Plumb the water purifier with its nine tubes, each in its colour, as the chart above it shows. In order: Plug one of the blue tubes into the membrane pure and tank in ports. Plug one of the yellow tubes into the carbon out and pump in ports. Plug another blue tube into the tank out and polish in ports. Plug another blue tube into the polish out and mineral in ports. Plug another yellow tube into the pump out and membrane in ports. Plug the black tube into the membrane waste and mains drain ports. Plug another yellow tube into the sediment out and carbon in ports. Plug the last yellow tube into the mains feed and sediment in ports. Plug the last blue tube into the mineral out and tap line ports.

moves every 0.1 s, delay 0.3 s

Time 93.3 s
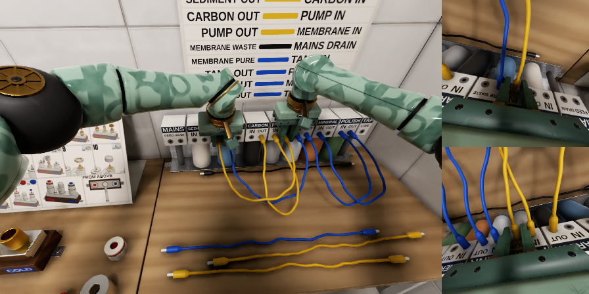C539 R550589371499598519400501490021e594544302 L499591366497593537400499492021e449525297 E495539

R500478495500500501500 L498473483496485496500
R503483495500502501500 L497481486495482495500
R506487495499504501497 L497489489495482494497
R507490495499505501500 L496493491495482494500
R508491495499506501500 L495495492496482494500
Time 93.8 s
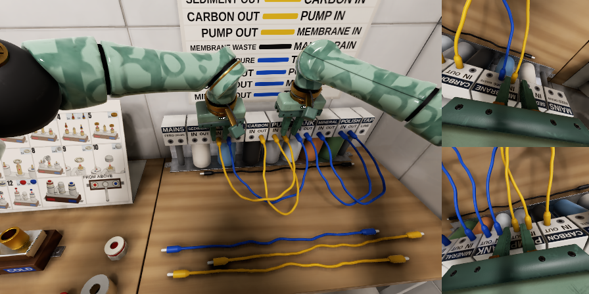C539 R550580369498598519400500490021e595539301 L499580360495594533403503477021e447516295 E495539

R511492493498507502500 L494496492497482493500
R514493493498508502500 L493497493497482493500
R518494494498511503500 L492497493498482493500
R524495495498514503500 L492498494498482493500
R530497494497516504500 L491498494499483493500
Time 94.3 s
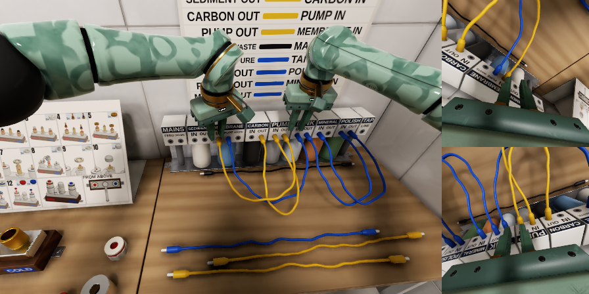C539 R555576366498599517400498501018e599536299 L496577356497597525416511446018e443515295 E495539

R533498494497517505500 L491499495499483493500
R535499495497518505500 L492499496499484493500
R535499497498519505500 L492500496500486493500
R536499497498519505500 L492502497500487494500
R536499497499519506500 L493503497500488495500
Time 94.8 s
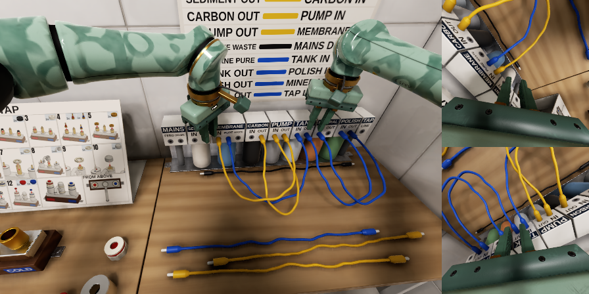C539 R569574364495599514404491528018e608535293 L492576353502597523440519423018e435515295 E495539

R536500497499519506500 L495504498501489496500
R536501497500518506500 L495505499501490496500
R536502498500518505500 L495508500501490496500
R535504499500518505500 L495509501501491496500
R534507501501519505500 L495511501501491496500
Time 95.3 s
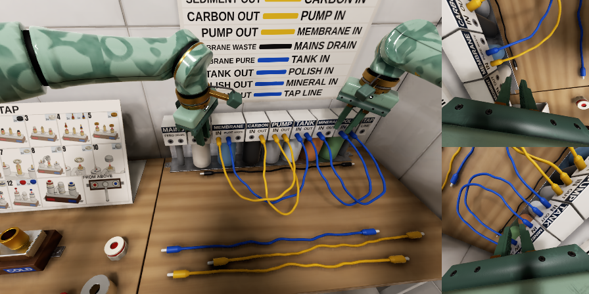C539 R587574363489598514421483558018e616536286 L489578352506597524460525412018e428516294 E495539

R534510501502519505500 L496512502502490496500
R532513502502519505500 L496516502502490496500
R531517504502518505500 L496518503502490496500
R528523506503518505500 L495523504502490496500
R526529508504519505500 L495527506502490496500
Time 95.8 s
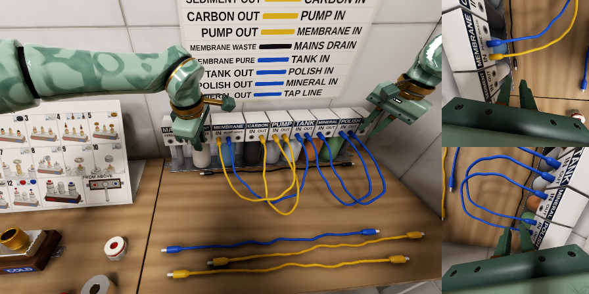C539 R605578363485597519446475581018e621539280 L486583353508596528478529407018e424520295 E495539

R522537511504519504500 L496533508503489496500
R518543513504517503500 L497536509503489496500
R512542512503514502500 L498535509503491497500
R507536510503510502500 L498529507502494498500
R502525508502506501500 L499519504502496499500
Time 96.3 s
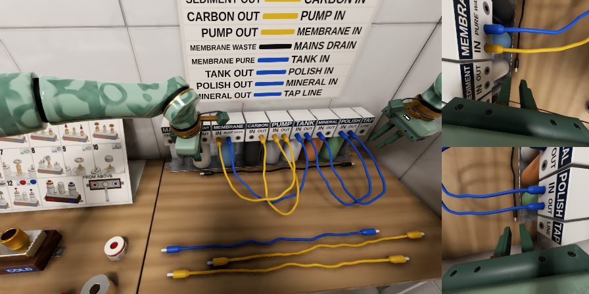C539 R618593368483594529478468592018e622546279 L484598356509594533498534406018e422530297 E495539

R500516505502504500500 L499511503
R499507502 L500505501
R499503500 L500502500
R499500500
hold
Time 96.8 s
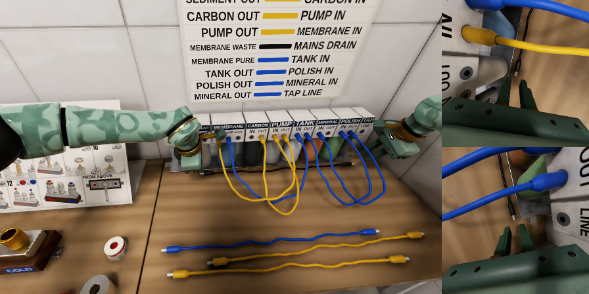C539 R621608372485593535493464593018e621551281 L483610359509593537507536407018e423536297 E495539

hold
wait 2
L500499500500499499500
R497501500500499502500 L502501500
R492504500499498504500 L506504501
R487510501498497505500 L511510503
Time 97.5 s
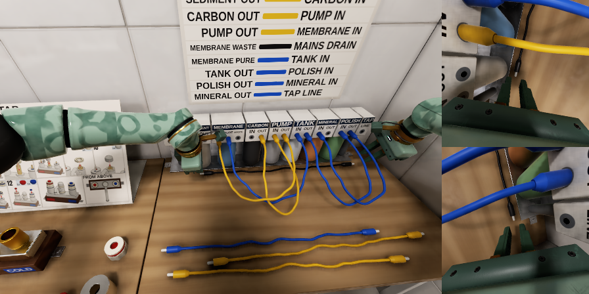C539 R621609373486593535492464593018e620551281 L484610359509593537508536407018e423537298 E495539

R483517503498496506500 L514517506
R483520505499497506500 L512521507
R487519505499498504500 L509520507
R492515504500499502500 L505515506
R495510502500499501500 L502510504
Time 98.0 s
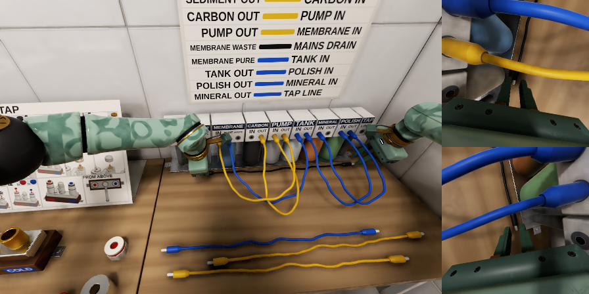C539 R614615374475592531491465593018e616555285 L489617361509593536508536407018e430542299 E495539

R498505501 L501505502
R499502500 L500502501
L500501500
R500502500
R500503500500500500482 L500502500500499500482
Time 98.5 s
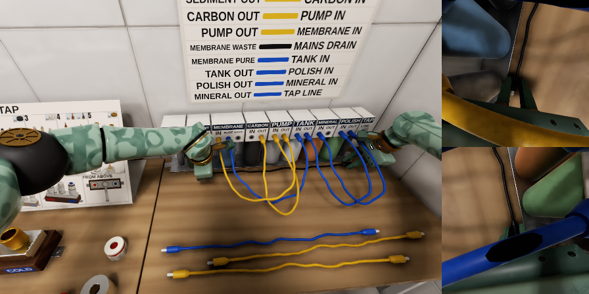C539 R612620375473591531490466593018e612558288 L490622364509593537508536407018e433546299 E495539

hold
hold
hold
R500501499 L500501498
R500499491498500500500 L501499489498500500500
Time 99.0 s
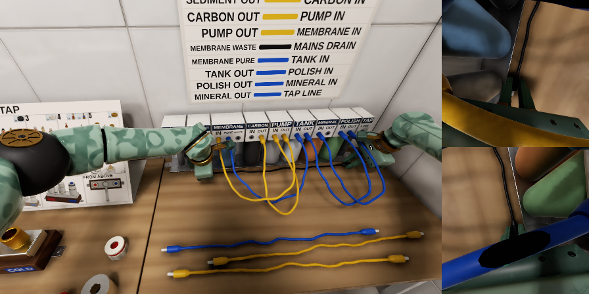C539 R612620376473591531490466593014e612558288 L490622364509592537509536407013e433546300 E495539

R501498481496500500500e518492485 L502497478495500500500
R502497473493500500500 L502497471492501499500
R502497473492500500500 L502497472491501499500
R500499481494500500500 L501499481493500499500
R500501490496500499510 L501501490495499501510
R500502496499501495505 L501502496497498506505
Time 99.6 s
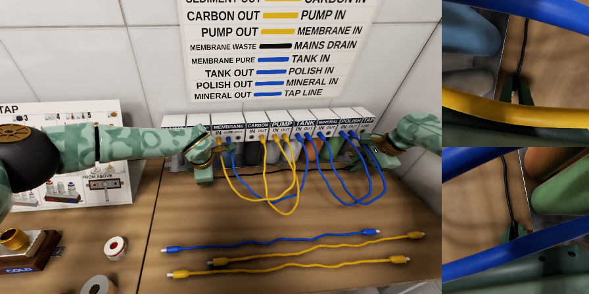C539 R612619368473593525490472595014e619555282 L491621355510595530509529405013e429543299 E495539

R499502499500502491500 L501502499498497512500
R500502499501503489500 L501502500499497515500
R499502500501503489500 L501501499499497515500
R500503500501502490500 L499501499499497514500
R500503500501502491500 L499500500499497513500
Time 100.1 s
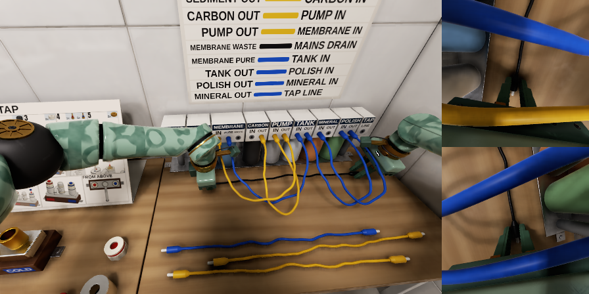C539 R612620364482596522490476597019e621553280 L491622351499597523509523403018e438542300 E495539

L500501500499498508500
R500503500
R499503500
hold
hold
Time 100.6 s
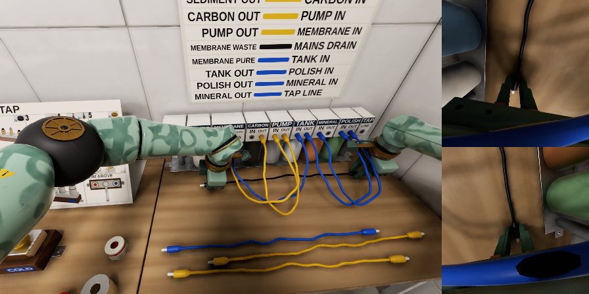C539 R613621364498597524490476597018e621552280 L491622351479595522510524403018e449541299 E495539

R499503500499500500482 L501502500499500502482
hold
hold
hold
hold
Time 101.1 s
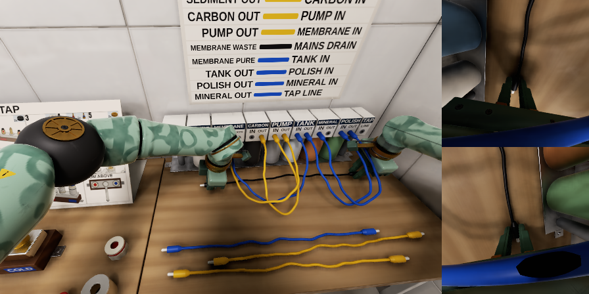C539 R613621364498597523490476597013e621552280 L491622351479595522510524404013e449541300 E495539

hold
R500491494 L502489493499502501500
R499478487500498501500 L503476486
R498463479500495501500 L505462478499505502500
R497457471500492501500 L507456472498509501500
R496463461500489501500 L507461464498512500500
R496473453499486501500 L506472456497514500500
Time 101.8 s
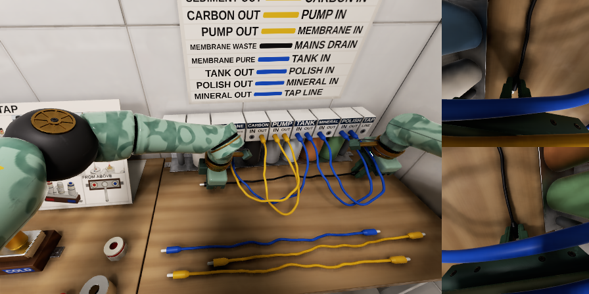C539 R612615360497597524488476596013e626549274 L492616347479595522509524403013e446533299 E495539

R496482447499484501500 L505481451497516500500e483479495
R496486444499483501500 L504485449497517500500e484483495
R494486444499483501500 L503487449497517500500e487485495
R490485446499483501500 L502486450497517501500e490486495
R481481451499482501500 L500481455496517501500e489483494
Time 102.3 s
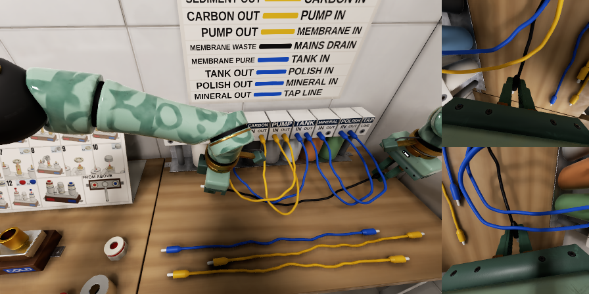C539 R611600338492597523467475591013e636543252 L495601327484596523485521403013e438520296 E495539

R472476458499482501500 L497476462496518501500
R463472469499482501500 L494472473497517501500
R456471479499484501500 L492471483498515501500
R452472491499485501500 L491472494498514501500
R450473500499486501500 L489474502498513501500
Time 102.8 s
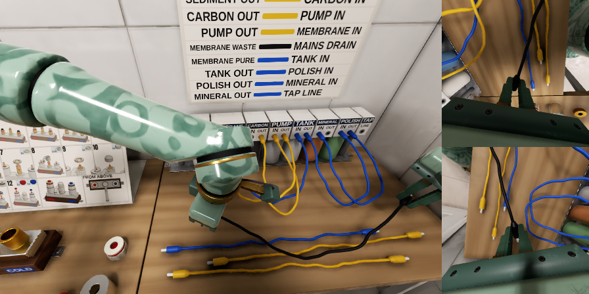C539 R602591314486597520441475577013e639541235 L495591306489597523456516412013e432510293 E495539

R448477508499486501500 L488478509498513501500
R447482514500486500500e488497552 L487483515498513501500
R447487519500486500500e482494555 L487488521498514501500
R449490522500487501500 L486491524499513501500
R450494525500487501500 L486494527499513501500
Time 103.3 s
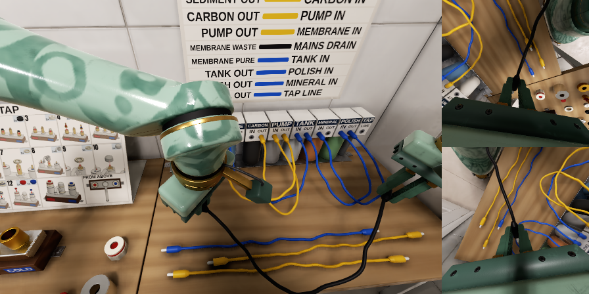C539 R578578312481597515423476560013e636540254 L489578305493597521435512425013e423504288 E495539

R451496527501487501500 L486497529499513502500
R452498529501487501500 L486499530499513502500
R453500530501487501500 L487501531499513502500
R454502532501488501500 L487503533500513502500
R455505533501488501500 L487505534500514502500
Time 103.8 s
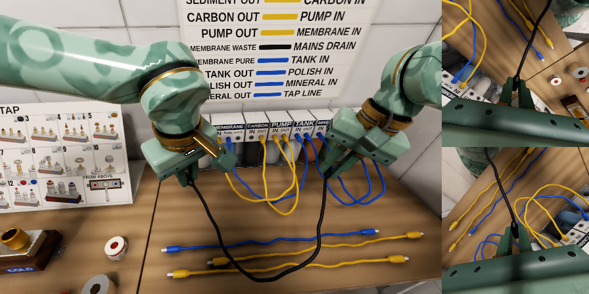C539 R551574324478597510411476540013e621538281 L482575319495598520419508442013e417505286 E495539

R457508534501487501500 L487507535500514502500
R458510535501486501500 L487510535500514502500
R461515536501486501500 L488515536500515502500
R466519536502485500500 L489519537500516502500
R475523532502487500500 L492522533500514502500
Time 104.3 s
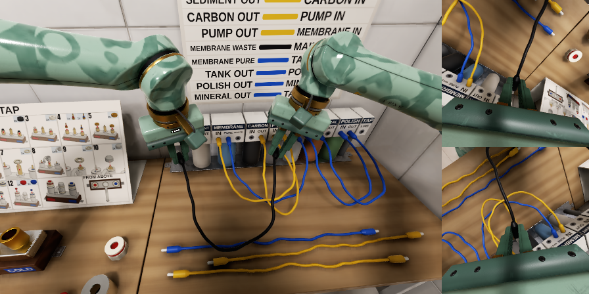C539 R528576341476597504405476518013e597540300 L475578337497598519407504463013e417510289 E495539

R484522527502489501500 L494521526500511502500
R492518518501493501500 L497516517501508501500
R498513510501496501500 L499511510501505500500
R500507505501498500500 L500506504
R501503502 L501502502500501500500
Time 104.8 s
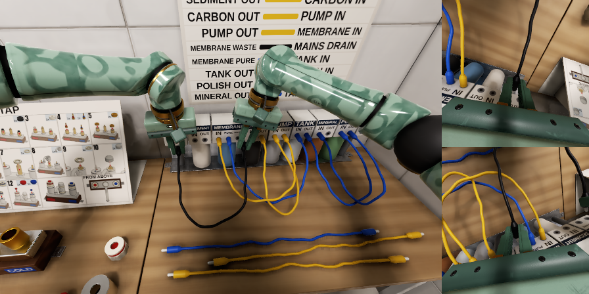C539 R513586357475597498403475495013e578546307 L471588353498598518401500487013e422519294 E495539

hold
R501500500 L500500499
hold
hold
hold
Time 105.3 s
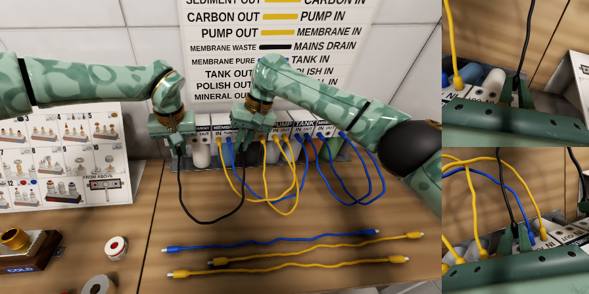C539 R513589359475597498403475492013e576548307 L471591356499598518400500490013e422521294 E495539

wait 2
R500499500 L500499500
R500499505498498500500 L500498505498501501500
R500500511497496500500 L499498510495502501500
R500500514 L499499513
R499500513 L498499512
R499498512 L499498512
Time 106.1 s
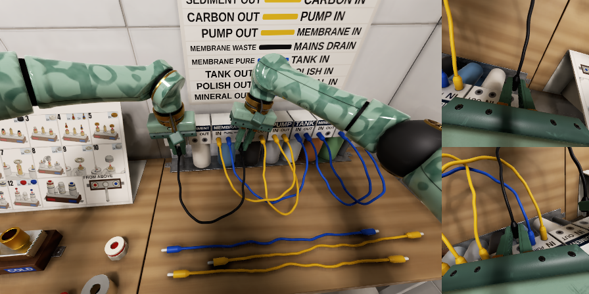C539 R513589361475597496404475491013e572547308 L471591357498599516400500491013e425522296 E495539

R499498512 L499499512501500500500
R499499514502500500500 L499500514502500500500
R499499513 L499500513
R499499511 L499500512
L499500508
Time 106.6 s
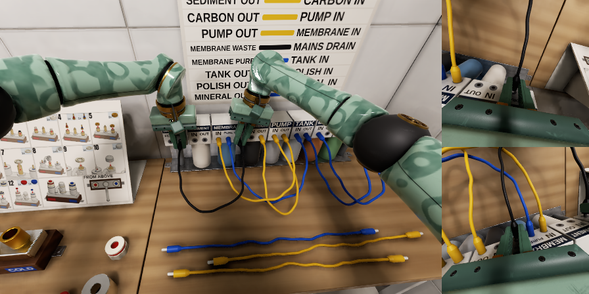C539 R513589367476597493404475490013e563546310 L470591363498599513400499492013e431525298 E495539

R500499503 L500500502
R500499498 L500500497
R500499497501501501500 L500500496501500500500
hold
hold
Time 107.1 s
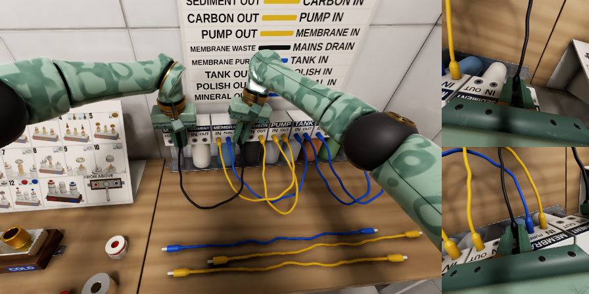C539 R512589368476597494404476489013e564546309 L470591364498599514400499492013e430524297 E495539

hold
hold
R501499498500500500510 L500499497499500500510
R501499498500500500508 L500499497499500500508
hold
R500499499
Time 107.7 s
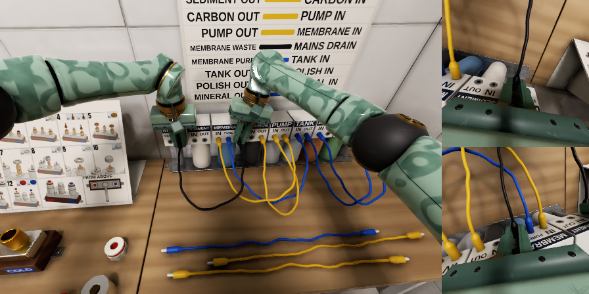C539 R513589367475597495404475490015e565546309 L470591364498599515400499492019e429524297 E495539

R502492500 L500493498
R506480499 L501480496
R516469496500504499500 L502468491501497500500
R528465491500509498500 L503464485501493500500
R537473485500513498500 L504473478502488501500
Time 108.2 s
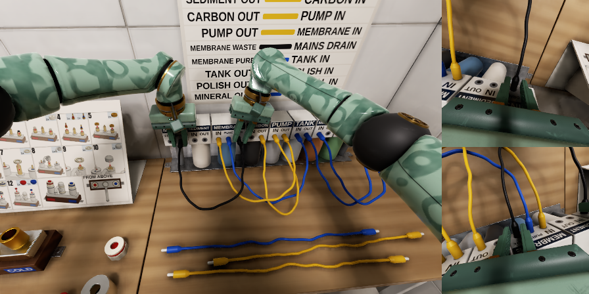C539 R514585367475597495404475490021e566544309 L470587363498599514400499492021e429522296 E495539

R542487476500516498500 L505487471502485501500
R544500469499519497500 L505499467502483501500
R544505465498520497500 L505504465502482500500
R544507464498519497500 L505506464502481501500
R544508464498519497500 L505506464502481501500
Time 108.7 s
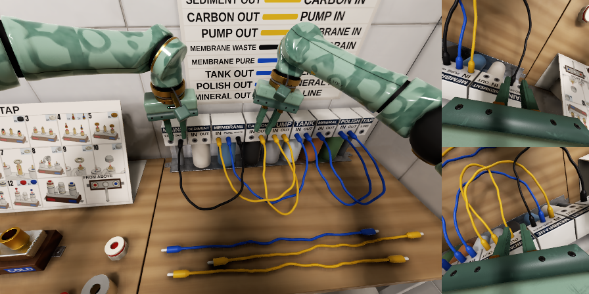C539 R532576358479598502403479513021e590540303 L472577351494598517404499471021e424512292 E495539

R544508464498519497500 L506507463502482501500
R544508463497519497500 L505508463502482501500
R543509463497519497500 L504508463502481502500
R543509463497520497500 L505508463502481502500
R543510463497520497500 L505509463502481502500
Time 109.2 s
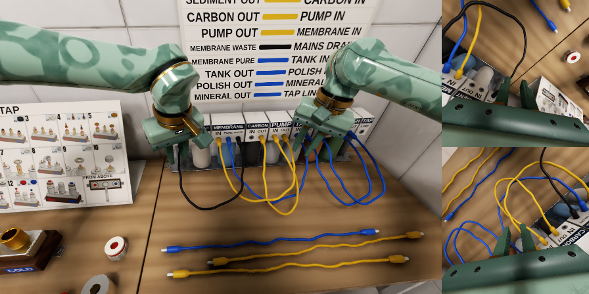C539 R555580341485599507413484546021e615540287 L474581333486597519419500441021e421507289 E495539

R543511463497519497500 L505510463501482502500
R541512464497519498500 L505511464501482502500
R540513465497520498500 L504512465501481503500
R539514466497520498500 L504514466501481503500
R538516467497519497500 L504516467501481503500
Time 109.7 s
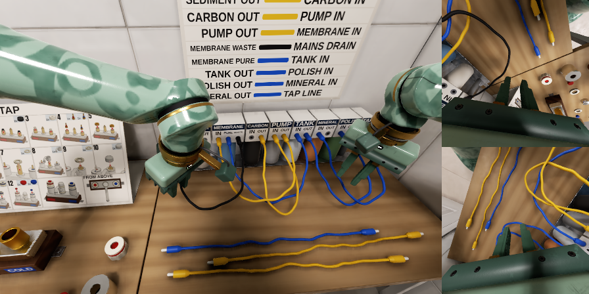C539 R577585322492599508433489574021e631540265 L477586314476596517443500418021e424506289 E495539

R535517469496519498500 L504518469501481502500
R532519471496519498500 L503520471500481502500
R529522474497520498500 L503523473500482503500
R527526477497519498500 L502527475500482503500
R522527481497518499500 L502528480500483503500
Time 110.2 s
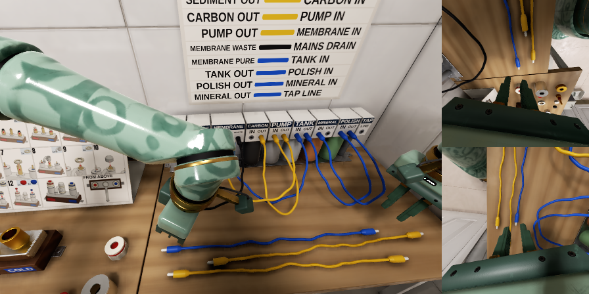C539 R596594307497600505462495593021e638542243 L479594298467594509474500403021e431511293 E495539

R514526487497515499500 L501528487500485502500
R508522492498511499500 L501524492500489501500
R504515496499507499500 L500517496500493501500
R501509498500504499500 L500510498500496501500
R500504499500502500500 L500505499
